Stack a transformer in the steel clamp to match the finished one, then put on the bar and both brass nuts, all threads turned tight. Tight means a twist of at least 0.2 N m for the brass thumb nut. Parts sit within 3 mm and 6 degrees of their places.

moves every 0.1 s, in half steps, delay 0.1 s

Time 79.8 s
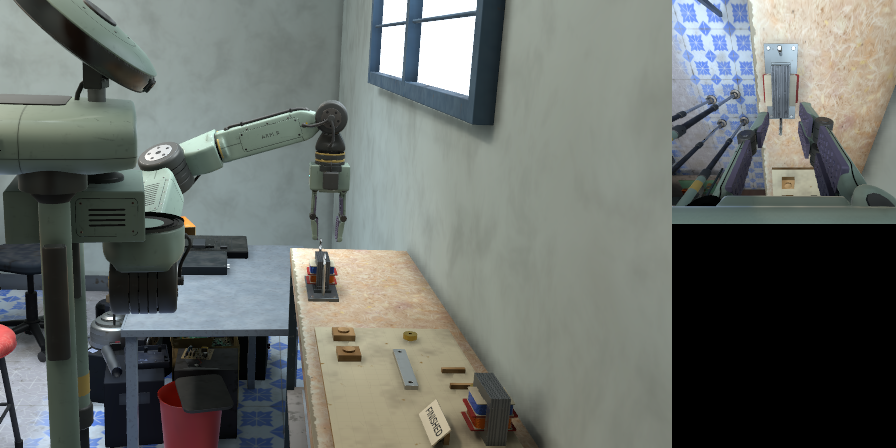C513 R499594643501600500600499508038e414565642

R532488408e533474491
R532496402e537478491
R532504402e541482491
R535510399e545484490
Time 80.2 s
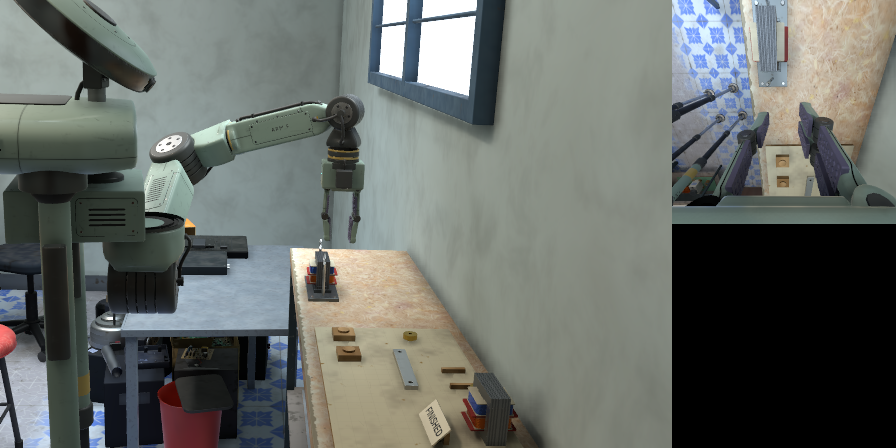C513 R505593624500600500600500508038e422560639

R534514401498502500500e549484488
R535516399e559492491
R534514401e573512496
R534514401e577510490
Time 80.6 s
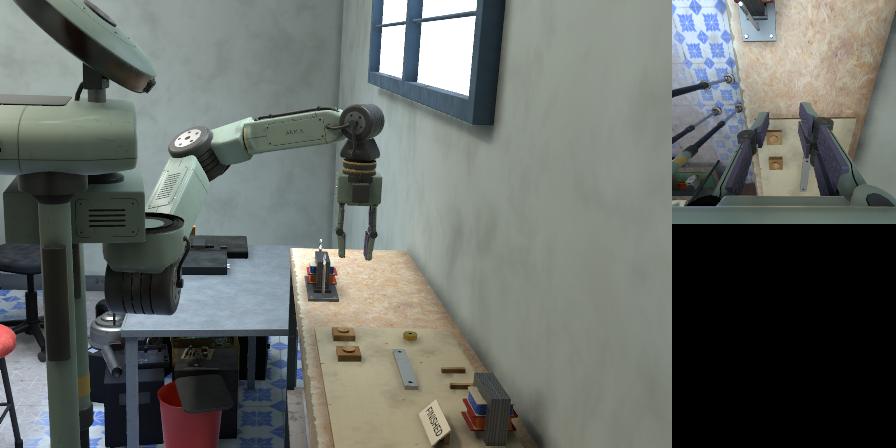C513 R514596600500600500600500507038e435559637

R534516401e576504482
R532516400e584512481
R532516402
R534516401
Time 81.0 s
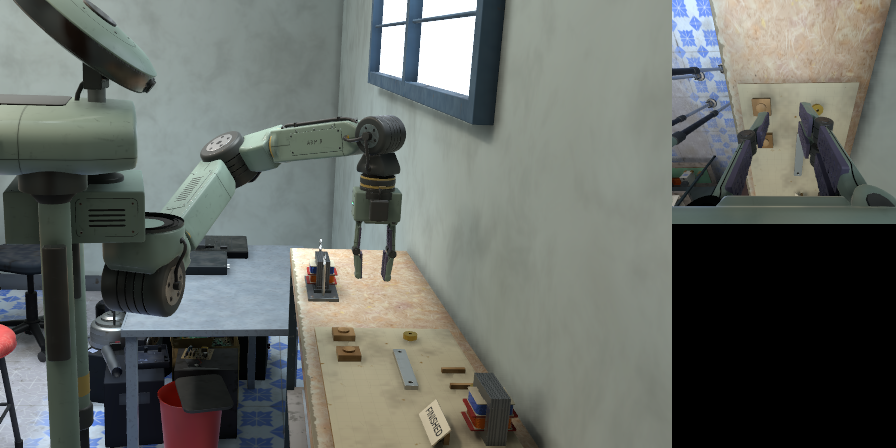C513 R521600577500600500600500507038e453560633

R534520403500502500500e584512461
R534526403e586522459
R532538410e574516458
R527546420e559512461
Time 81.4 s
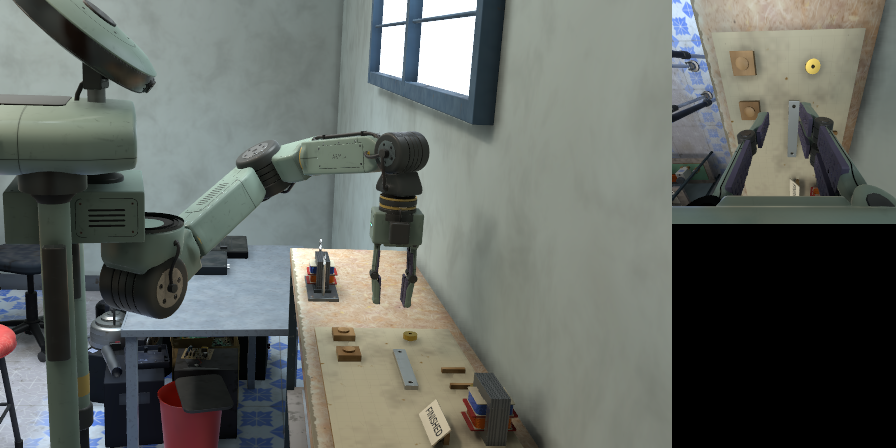C513 R528606556499600501600501506038e471562623

R519552439e545516472
R513554461e529518484
R508544481
R503530492
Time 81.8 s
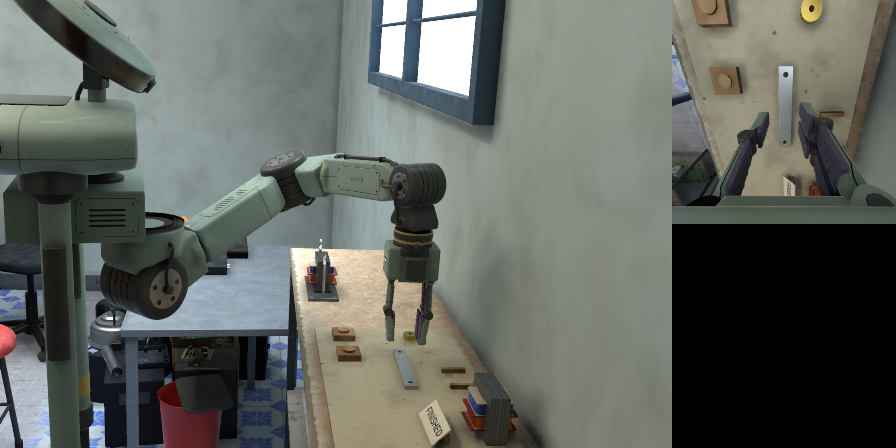C513 R531616547499600501600500506038e479566619

R500518498
R500510500
hold
hold
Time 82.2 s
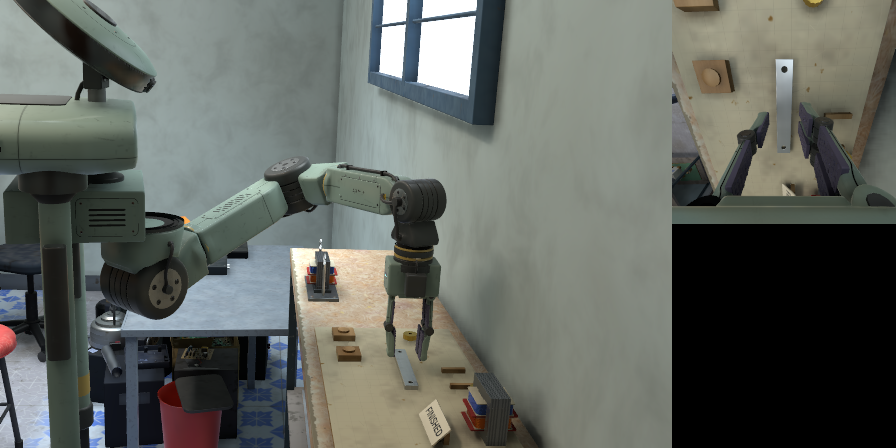C513 R532619546500600500600500506038e479567619

R500508500
R500516500
R500522498
R500522498
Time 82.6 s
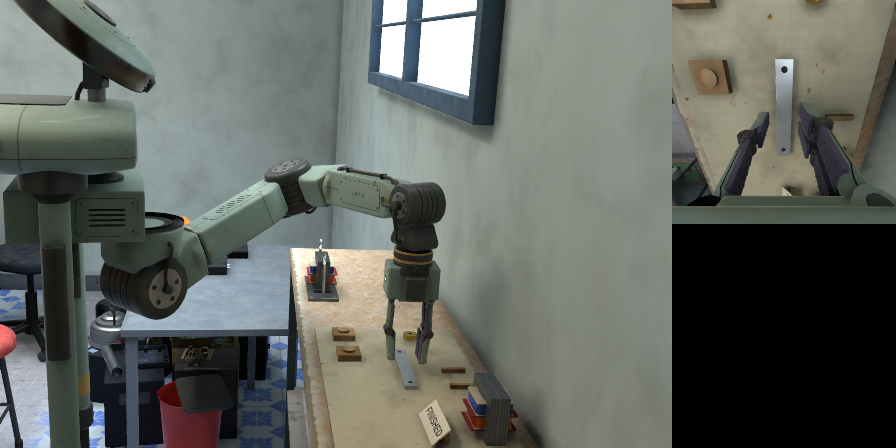C513 R532621546500600500600500506038e480569619

R500518498500502500500
R500512500e500500500
hold
R500500500
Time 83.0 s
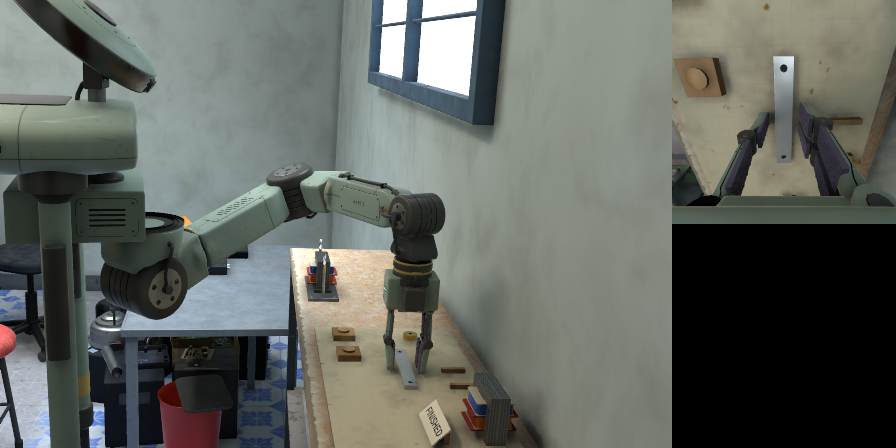C513 R532625546500600500600500505038e480570619

hold
R500500500500500500477
hold
hold
hold
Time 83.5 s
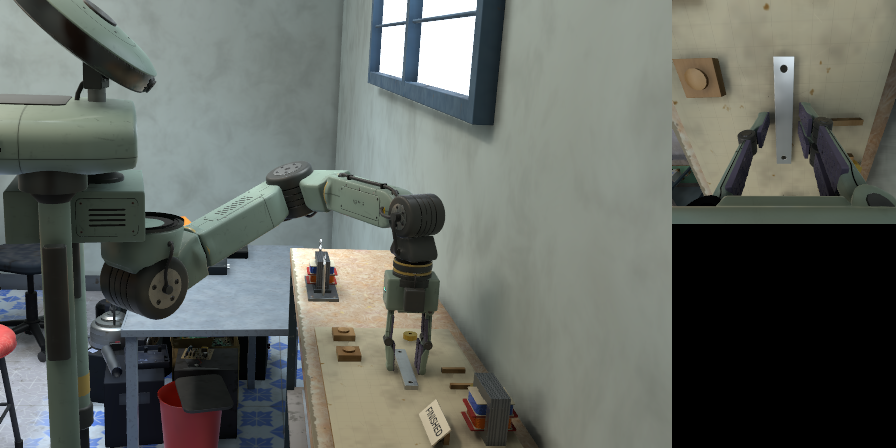C513 R532625546500600500600500505031e480570619

hold
hold
hold
R500500500500500500492
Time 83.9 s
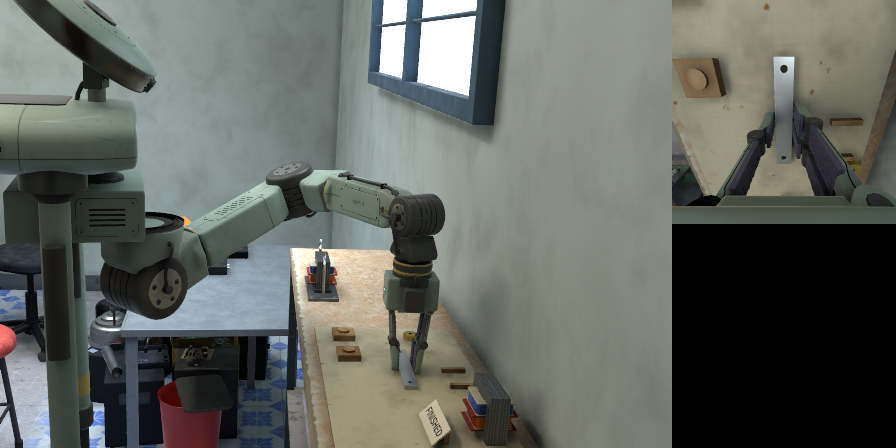C513 R532625546500600500600500505021e480570619

R500492500
R500480502
R497462508
R492444521e479476506
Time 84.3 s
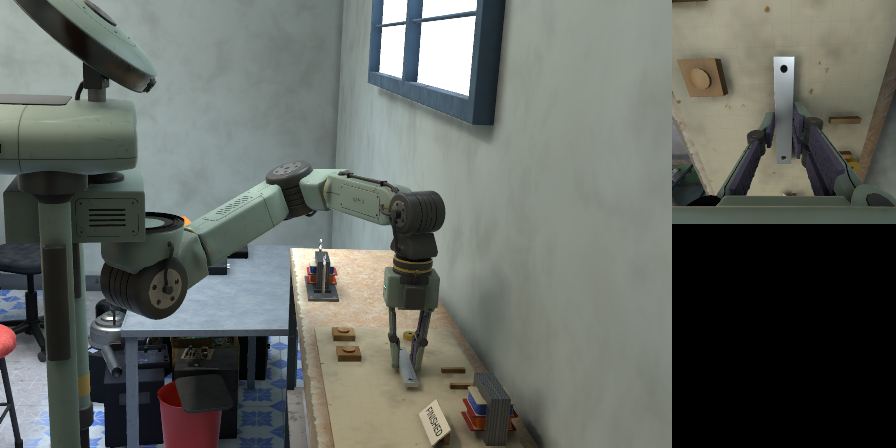C513 R531620546500600500600500505021e479568620

R487434537500498500500e467472515
R483434555e456476524
R478444568e449488534
R473452582e441494539
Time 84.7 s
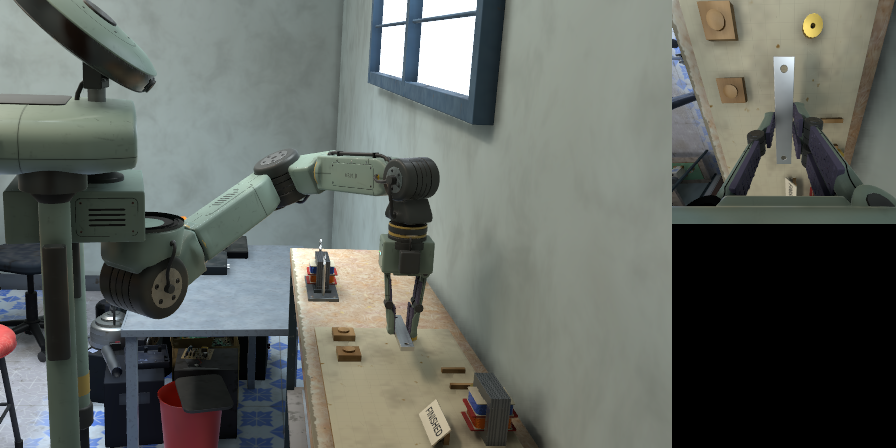C513 R528607558501600500600499506021e469563625

R468462590e436498541
R468466596e432504542
R468474598e433508538
R468480598500498502500e431512536
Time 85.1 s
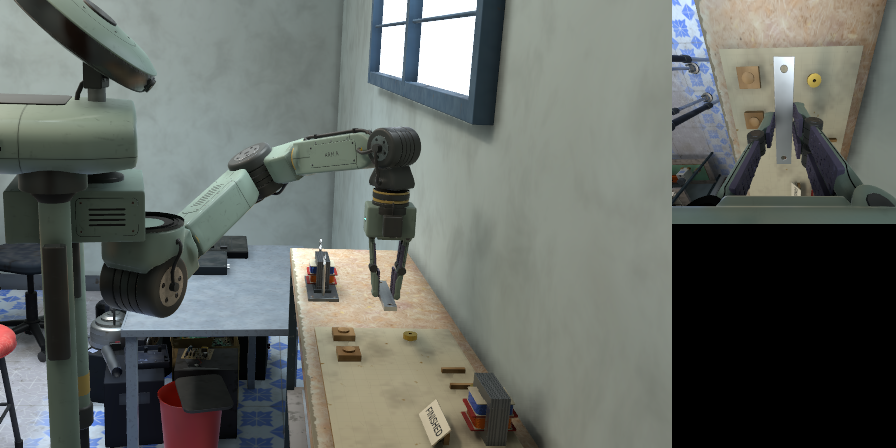C513 R521599578501600500600500506021e454564634

R468482596e435514531
R468482598e438516527
R468482598e430498518
R468482598e425482510
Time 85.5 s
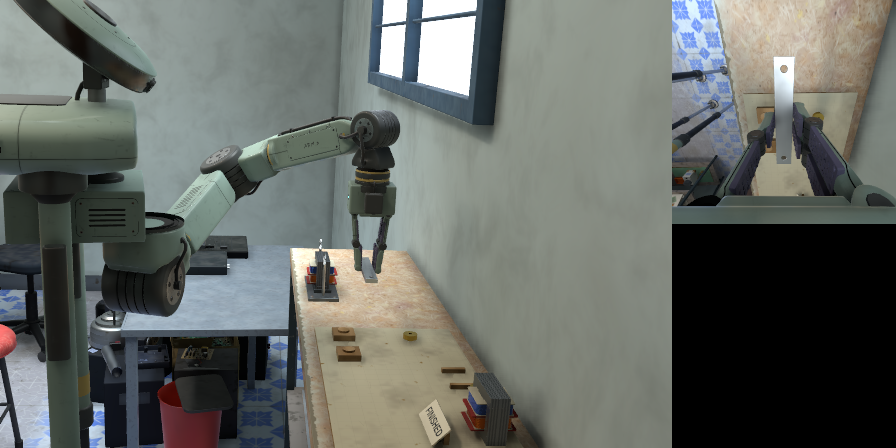C513 R514596597500600499600500506021e439567640

R466482595502498500500e433492508
R468482596e443500507
R468482598e442486499
R468482598e446482495
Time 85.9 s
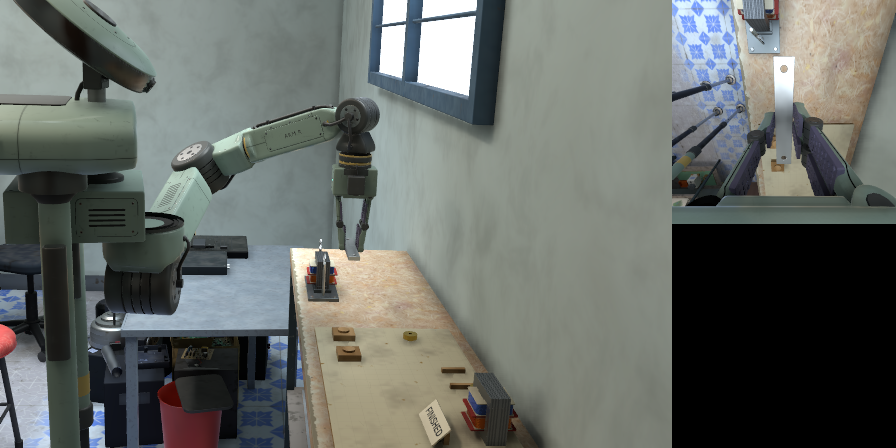C513 R507592619500600499600500507021e425565641

R468486598e458500500
R468494600e465512505
R468504594e466504501
R471516582502498500500e464492495
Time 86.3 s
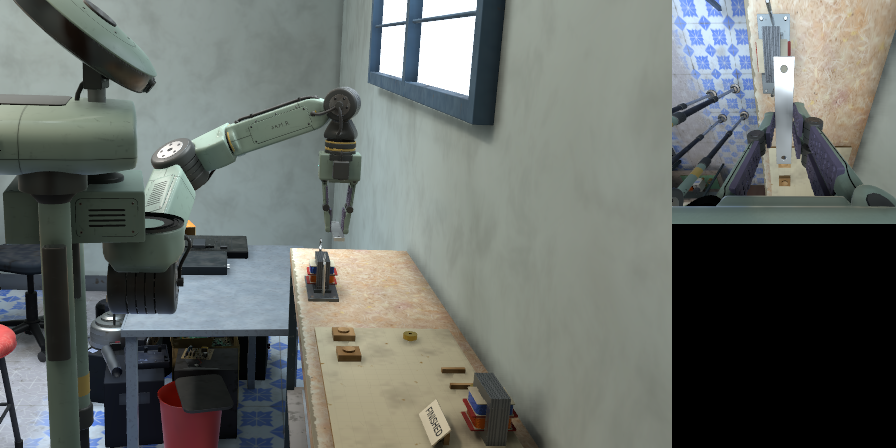C513 R499590643500600499600500507021e417565642

R476528568e470500497
R486540545e480516504
R494542526
R495532512
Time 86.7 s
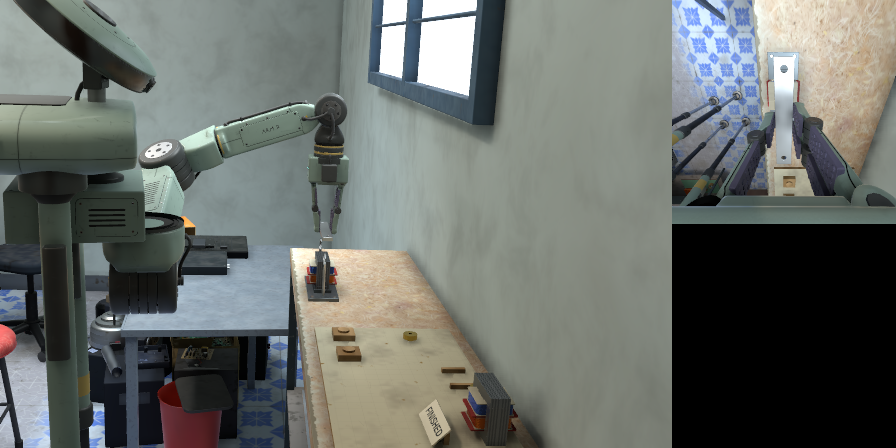C513 R496596653500600500600500508021e412568642

R498518502
R500510500
hold
hold
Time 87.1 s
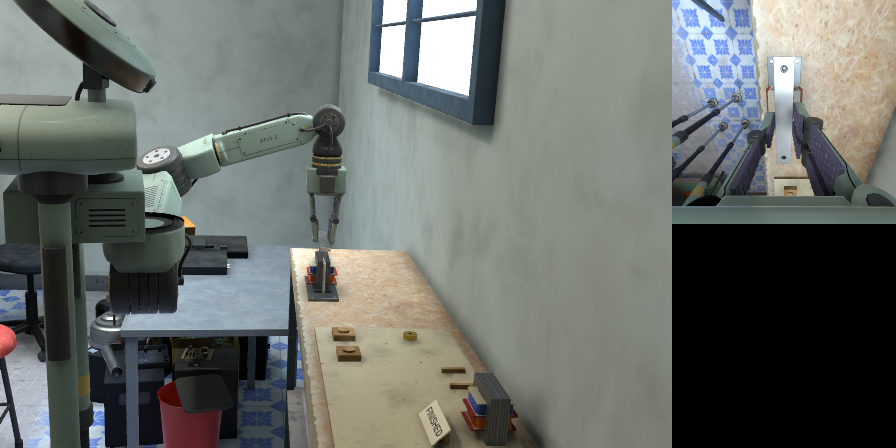C513 R495600654500600500600500508021e411569643

hold
hold
R502500500502500500500
R502502500
R500504500
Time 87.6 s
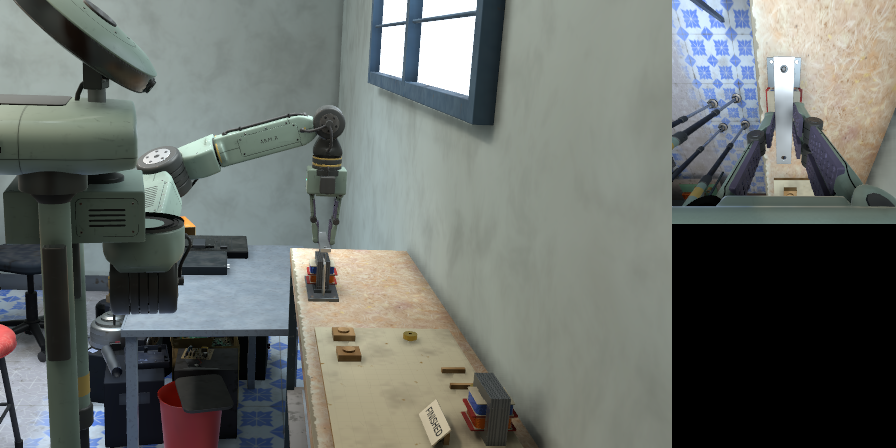C513 R495601654500600501600500508021e411569643

R500506500
R500506500
R500506500
R500506500
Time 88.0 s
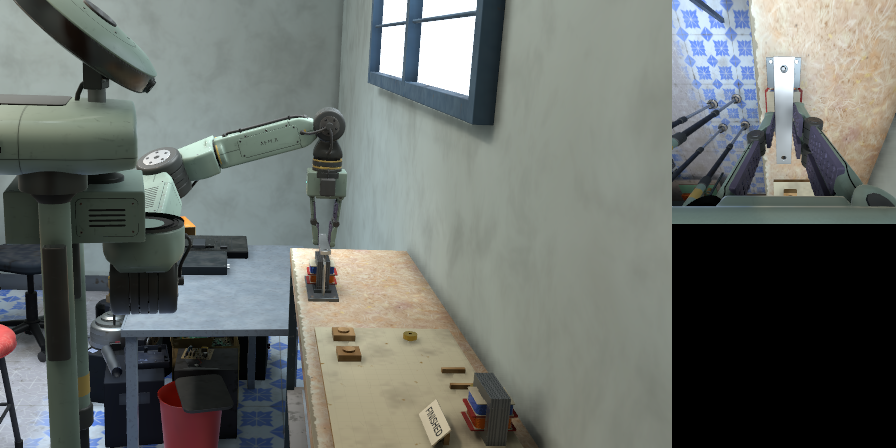C513 R495602654500600501600500508021e411570643

R500506500
R500508500
R498510502
R498512502
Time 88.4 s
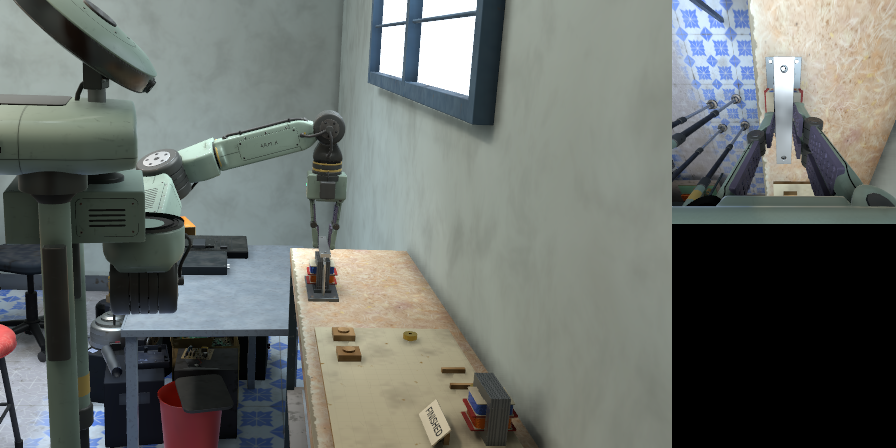C513 R495604654500600501600500508021e410571643

R500512500
R500510498e498498500
R500510498
R500510500
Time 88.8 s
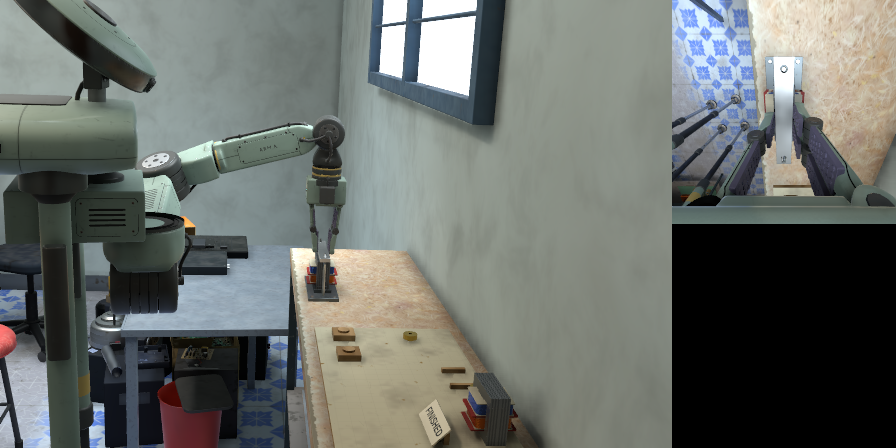C513 R495607654500600501600500508021e410572644

R500510502
R500508500
R500506500
R500506500
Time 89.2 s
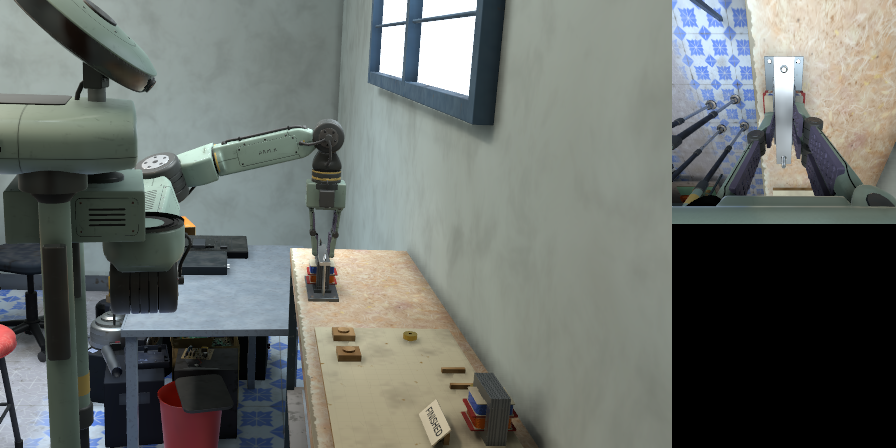C513 R495608654500600500600500508021e409573644

R500500500
hold
hold
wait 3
R500500500500500500516
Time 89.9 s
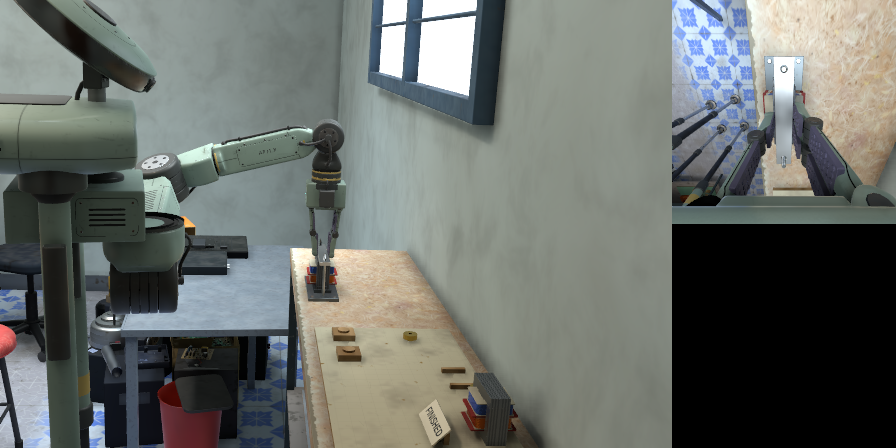C513 R495608654500600501600500508021e409573644

hold
hold
hold
hold
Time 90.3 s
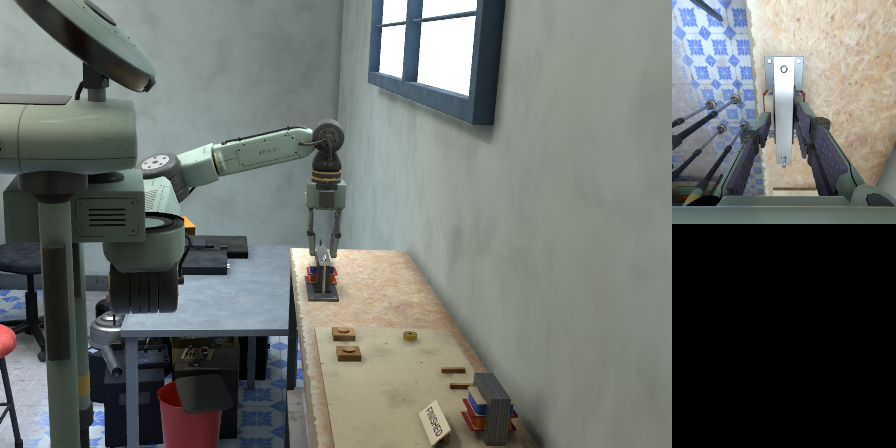C513 R495608654500600501600500508037e409573644

hold
R500496500502500500504
R500484500502498500500
R502468496500494500500
R507452487498486500500
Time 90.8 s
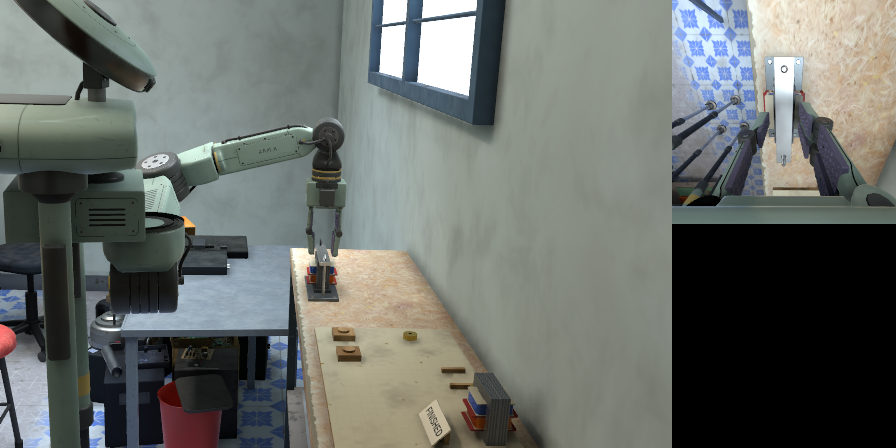C513 R495604654500600501599500510037e410571643

R514446475500478500500e519460488
R523450462500472500500e523454484
R530462448500470500500
R535476437500466500500e537480493
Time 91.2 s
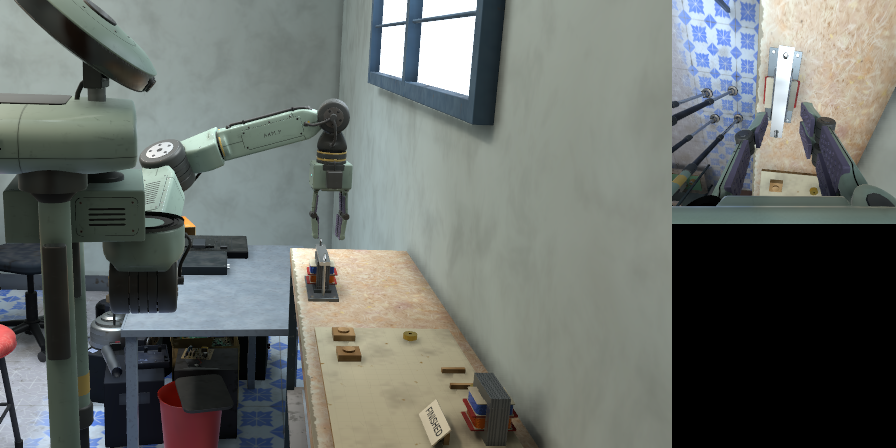C513 R500594646500600501595500530041e415563641

R538488433500464500500
R540498433500464500500e540492497
R538502435498464500500
R535506437498464500500
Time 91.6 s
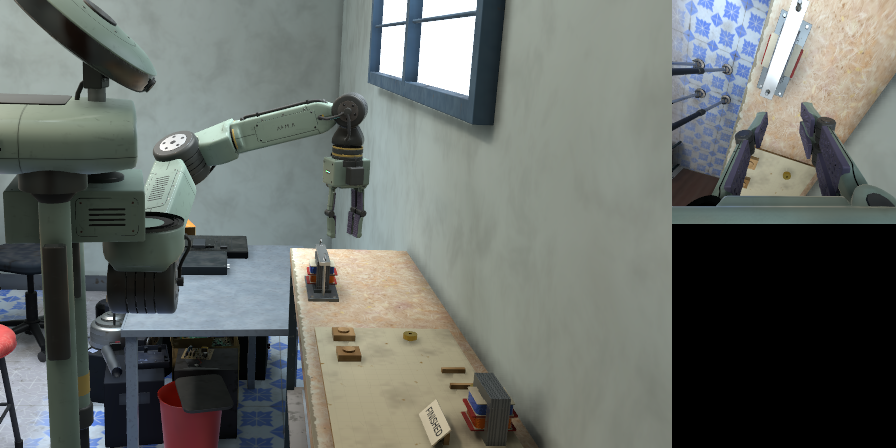C513 R508592631499600501584500555041e424560640

R535510439500464500500
R537512437500464498500
R535512437498464498500e541498493
R533512441498464500500e545506496
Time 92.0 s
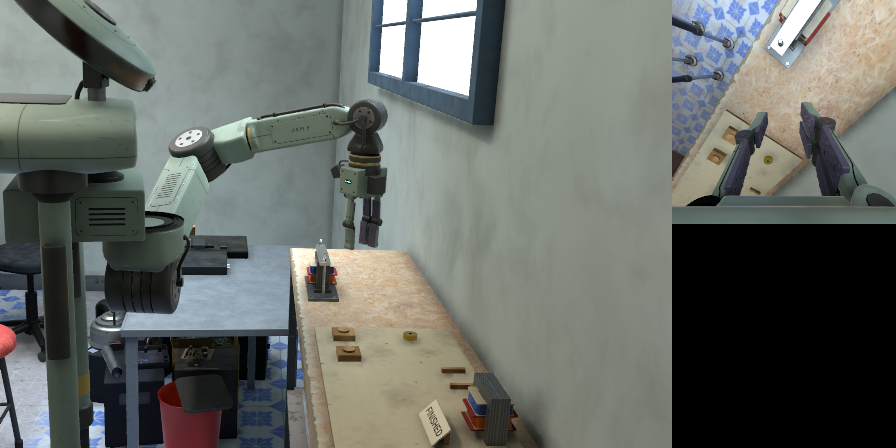C513 R515594619499600501568500573041e432558638

R535514441500464500500e547504494
R535516439500464500500e551510494
R535516439498464498500e549508492
R537518437498464498500e547500486
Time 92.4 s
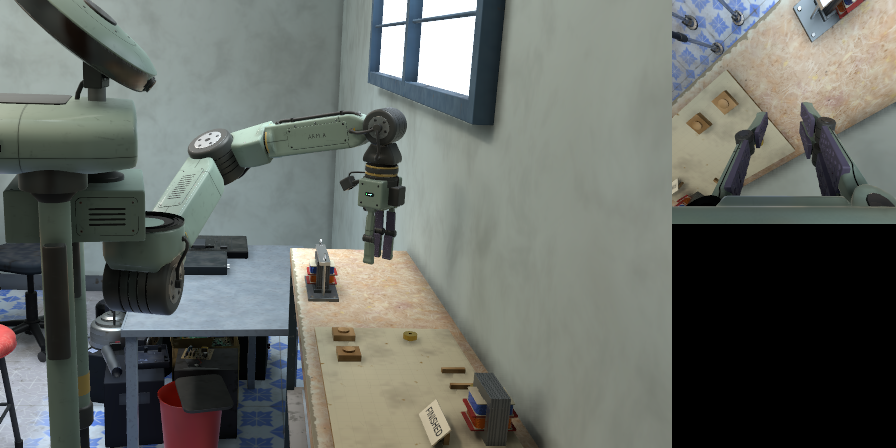C513 R523597606499600501546500589041e443559636

R535520437500464500500e551508486
R535526439500464500500e555516487
R537534439500464498500
R535542439500464498500e549518486
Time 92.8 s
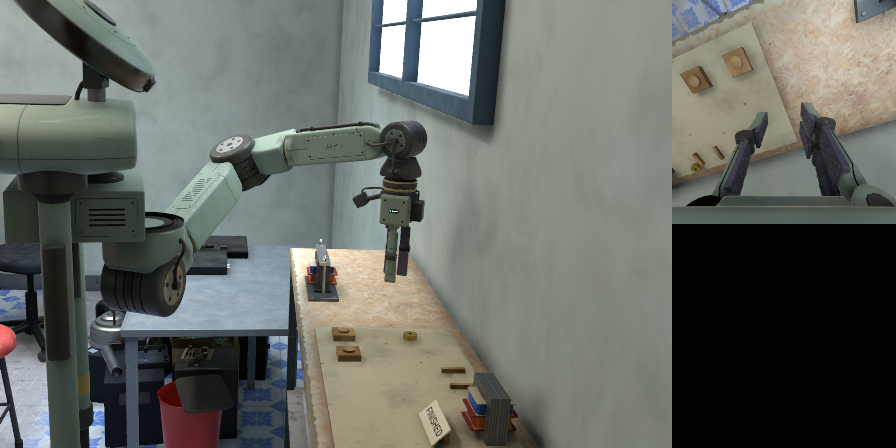C513 R532604590499600500517500599041e455561632

R531550446498466500500e551534492
R521554462498472500500e536534497
R514550477500478498500e518520500
R505536488500486498500
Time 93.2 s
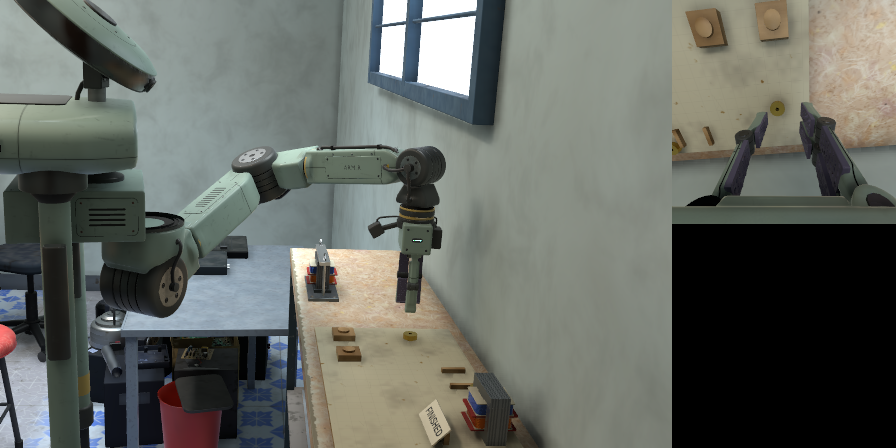C513 R537614582499600500497500600041e463567631

R502522496500494500500
R500512500
R500506500
hold
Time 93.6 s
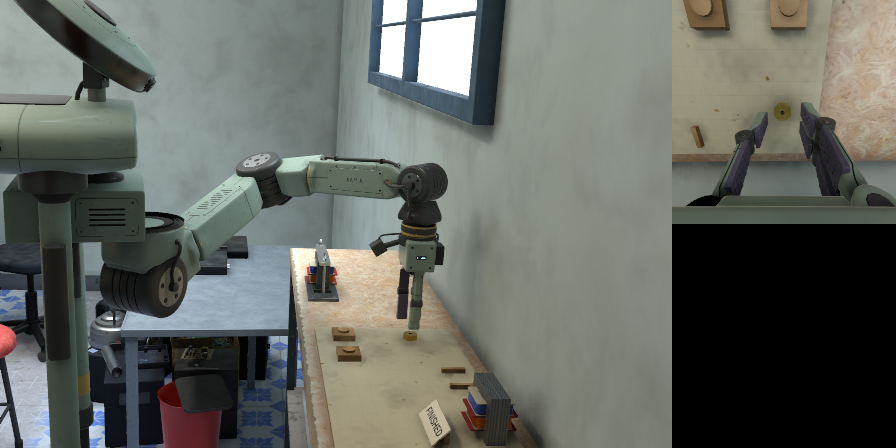C513 R537618581499600500492500600041e463568631

hold
R500508500
R500518498
R500524498
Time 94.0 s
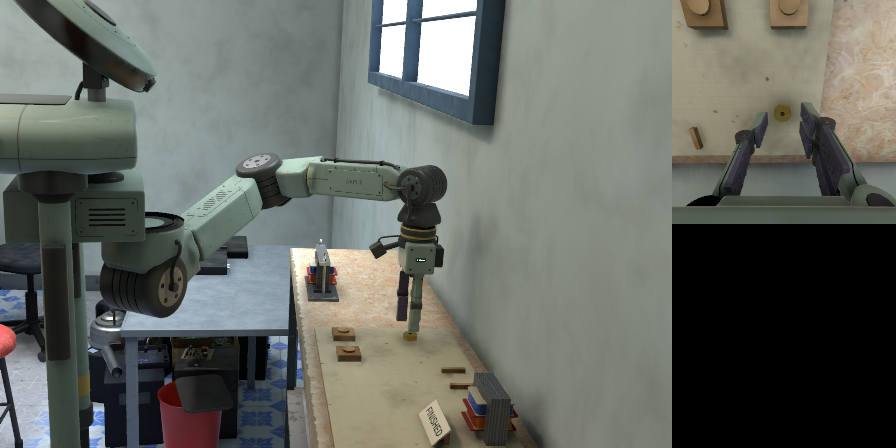C513 R537620581500600500492500600041e464569632

R500524498
R500520498
R500512500500498500479
R500506500
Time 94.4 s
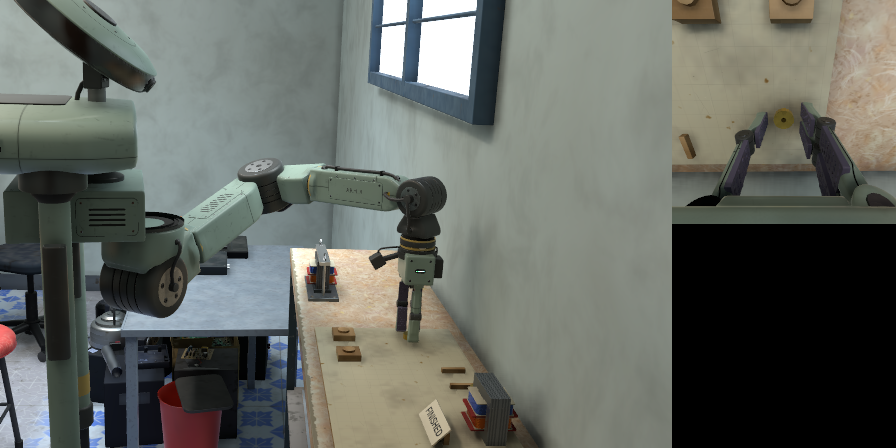C513 R537624580499600500492500600041e464571632

hold
hold
hold
hold
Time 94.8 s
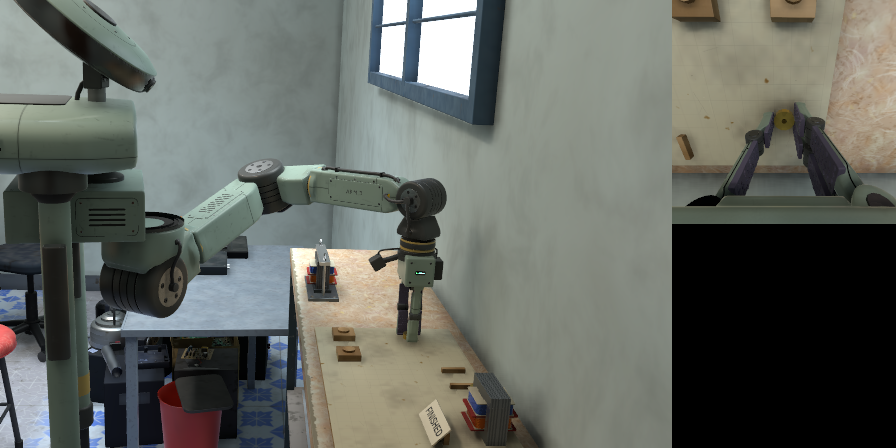C513 R537625580499600500492500600024e464571632

R500498500
R500486502500494500500
R498468506500486500500e490478497
R493450515500474500500e480466496
R486434529500462500500e468460499
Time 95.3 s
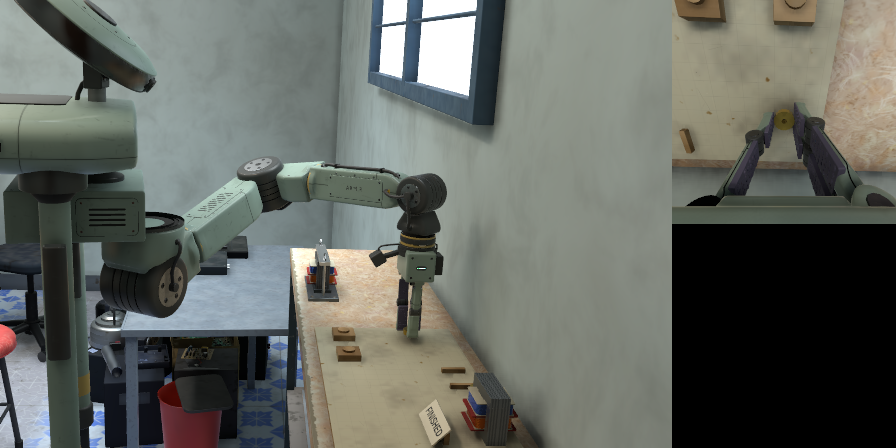C513 R537620581499600500484500599024e462567632

R476432546500450500500e459478511
R469438564500440500500e452492520
R463448579500434500500e440488521
R458456589500428502500e428476516
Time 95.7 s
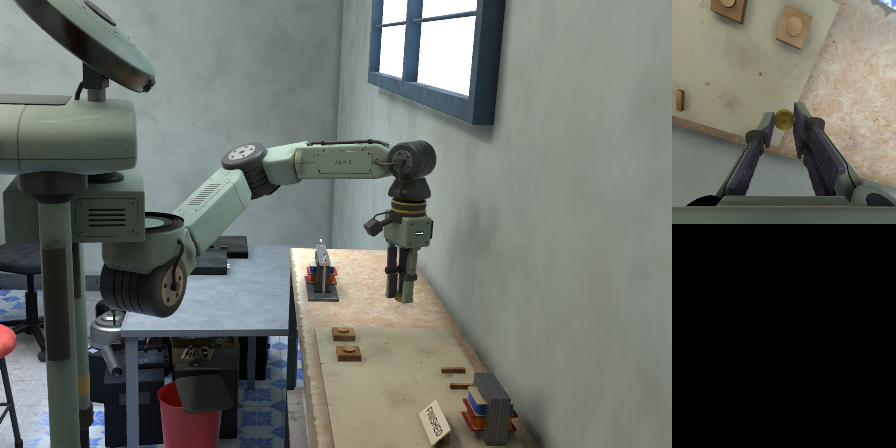C513 R531606593500600500446500584024e451563635

R454466592500426502500e425472510
R454474592502426500500e429480510
R454478592502424500500e438504517
R454480594500422500500
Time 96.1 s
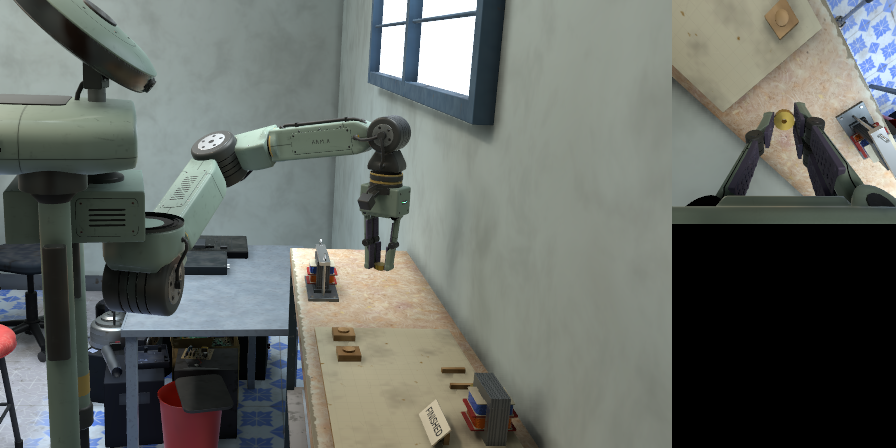C513 R520598616500600500406500535024e435560638

R454484596500420502500
R454484592500422502500e453506508
R454484594502424500500e457512508
R456484595502426500500e461508505
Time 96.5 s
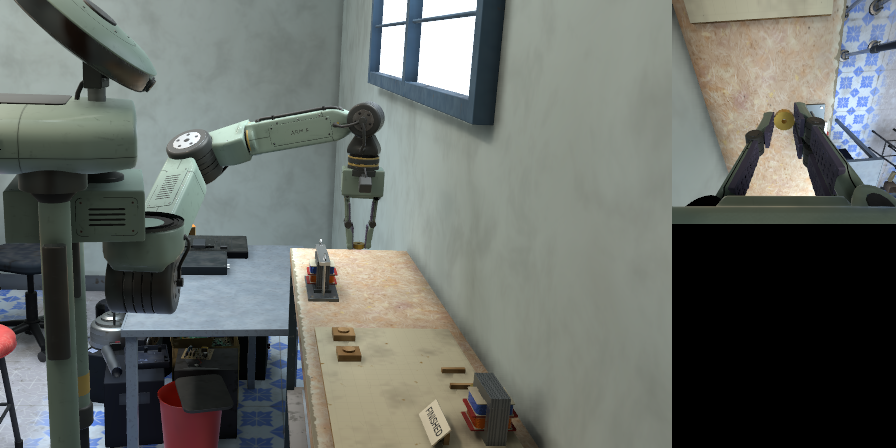C513 R511595634500600499401500483024e424561640

R454482596502424500500e467510505
R454486596500428500500
R454496594500432502500
R456506589502438502500e478508502
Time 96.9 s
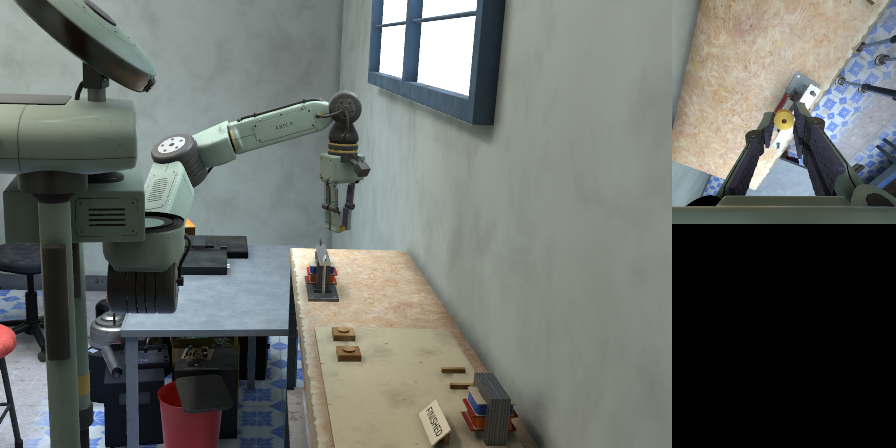C513 R500592658500600499430499429024e417562641

R466520569502452500500
R478534546502464500500
R488534525502476500500
R495526510500486500500
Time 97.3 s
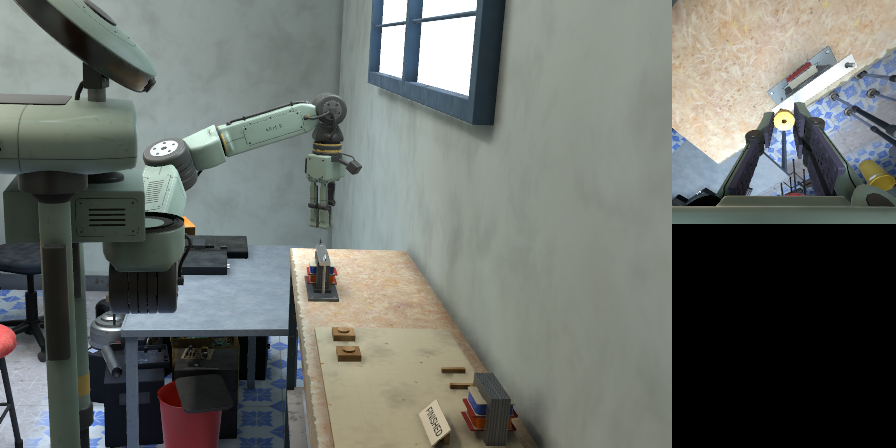C513 R494597669500600500453500412024e413566642

R498516502
R500508500
hold
hold
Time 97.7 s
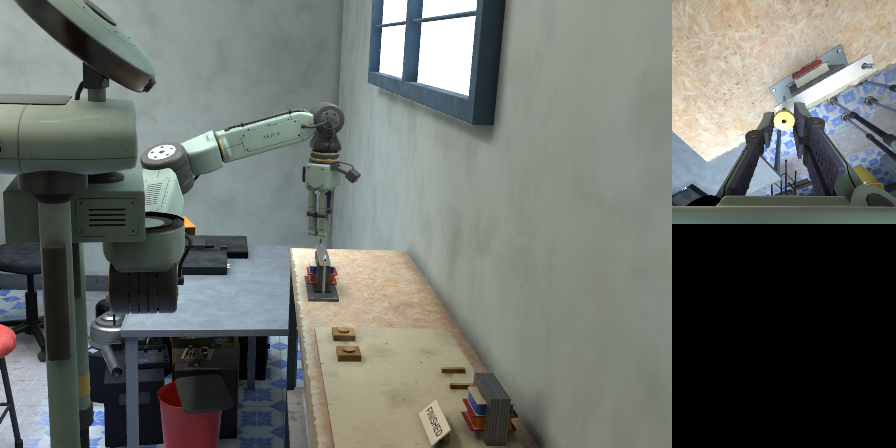C513 R494600669500600500456500410024e413567642

hold
R502502498
R502506498
R500506498
R500506500
R500506500
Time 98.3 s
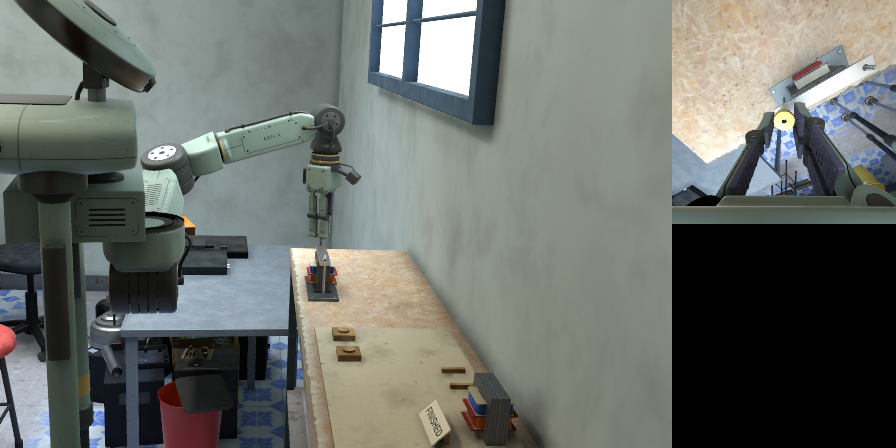C513 R494601669500600500456500410024e413568643

R500506500
R500504500
R500506500
R500508500
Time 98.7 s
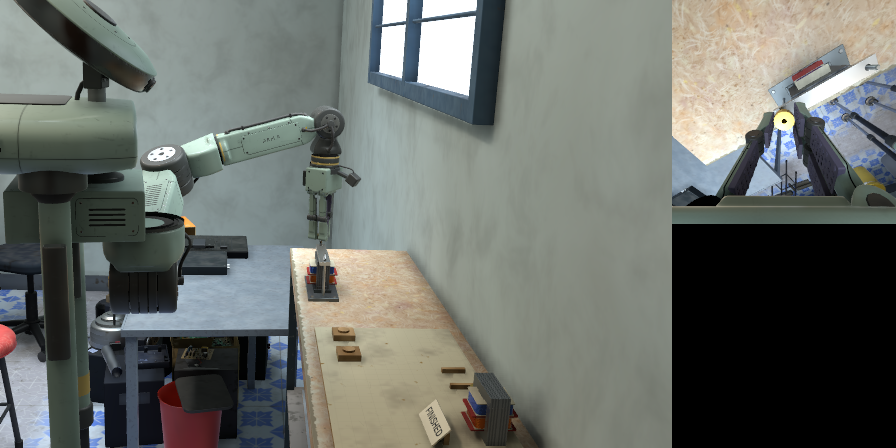C513 R494602669500600500456500410024e412568643

R500510500
R500508500
R500506500
R500506500
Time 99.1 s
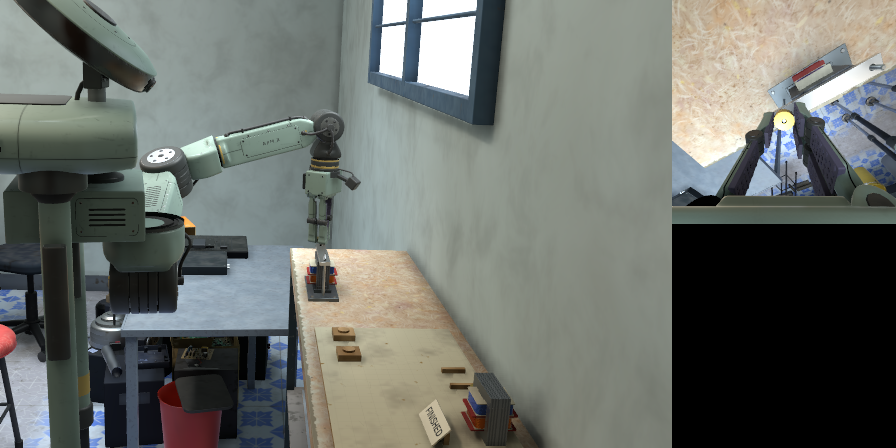C513 R494604669500600500456499410024e412569643

R500506500
R500500500
hold
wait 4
R500500500500506500508
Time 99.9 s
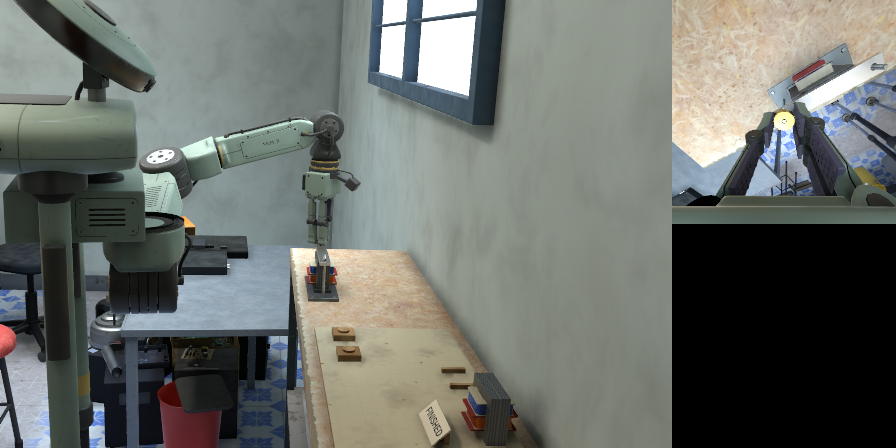C513 R494604669500600500456500410024e412570643

R500500500500518500500
R502500500500540500500
R502500500500562500500
R500500500500586500500e500506502
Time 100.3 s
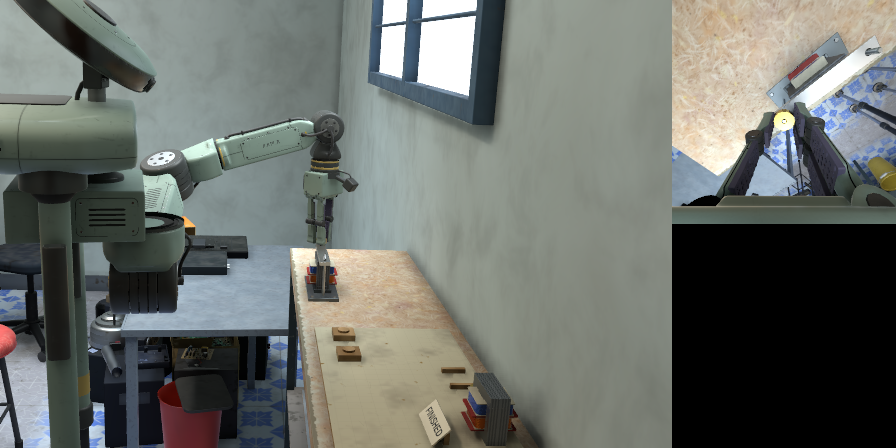C513 R494604669500600500433499426024e412572644

R500500500500602500500e496488496
R500500500500610500500e498496498
R500500498500608500500e500506502
R500500498500612500500e498494498
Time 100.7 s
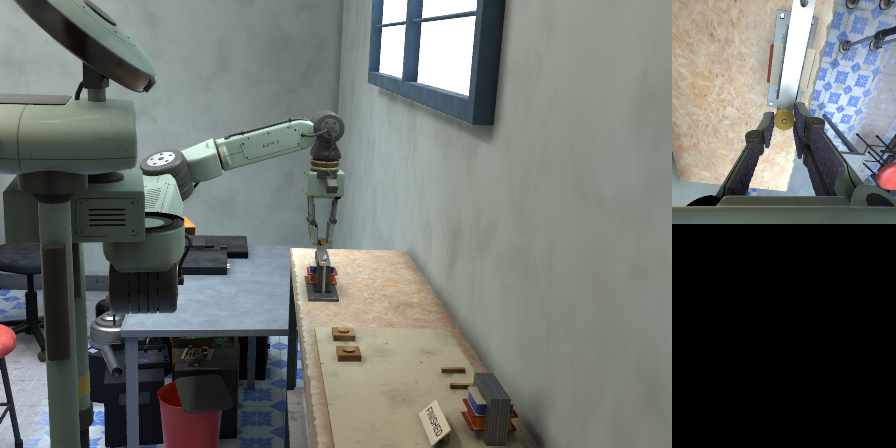C513 R494604669500600500400500508024e412571644

R500500500500612500500e496496498
R500500500498608500500
R500500500498612500500e500500500
R500500500500614500500e498494498
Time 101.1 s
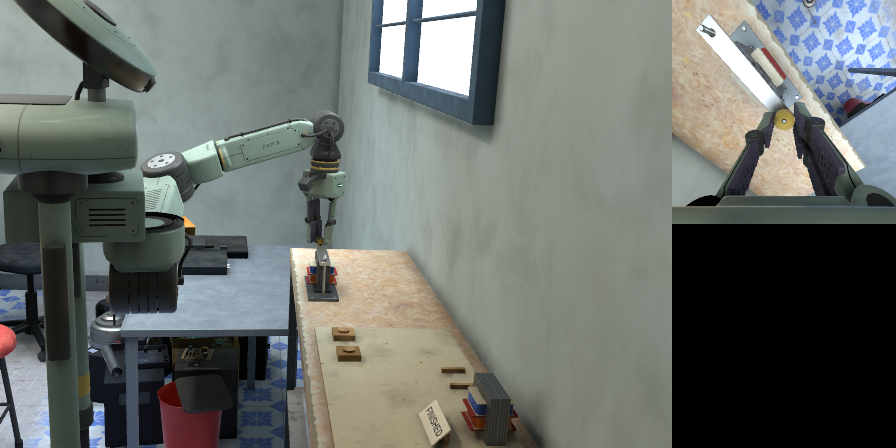C513 R494604669500600500439500579024e412571644

R500500500500610498500e498506502
R500500500500612500500e498494498
R500500500500610500500e500494498
R500500500500608500500e502508502
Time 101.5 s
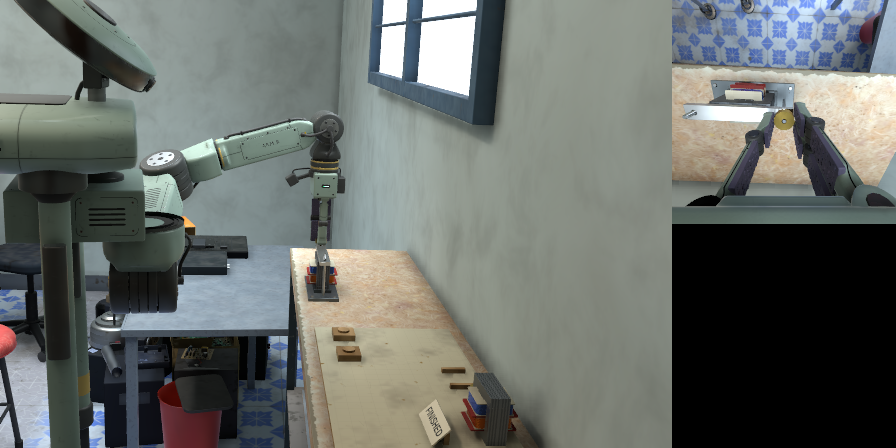C513 R494605669500600500507500600024e412571644

R500500500500612500500e498496498
R500500500500610500500e498492498
R500500500500610500500
R500500500500610500500e500502500
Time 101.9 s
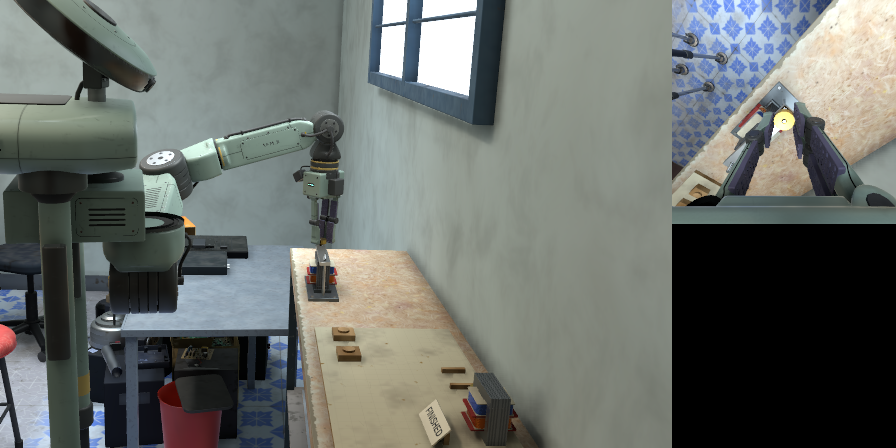C513 R494605669500600500585500553024e412572644

R500500500500612500500e496490496
R500500500500610500500e500500500
R500500500498610500500e500500500
R500500500498612500500e500496498
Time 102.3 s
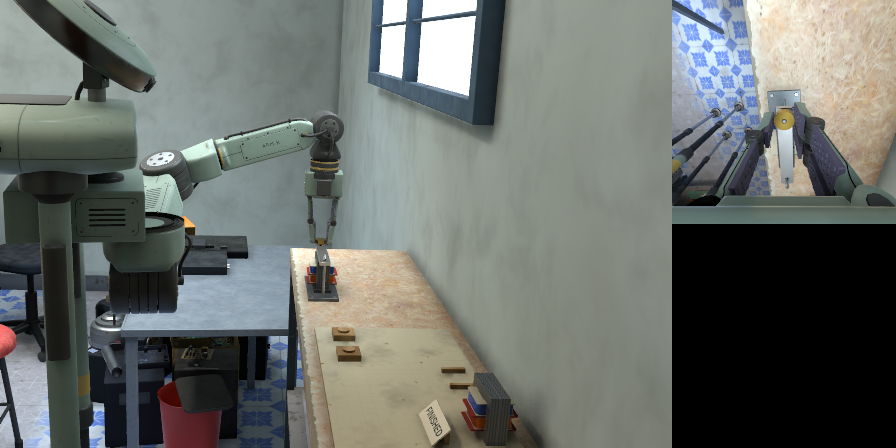C513 R494605669500600500596500472024e412571644

R500500500500608500500e502504502
R502500500500592500500
R502500500500572500500e504514504
R500500500500548498500
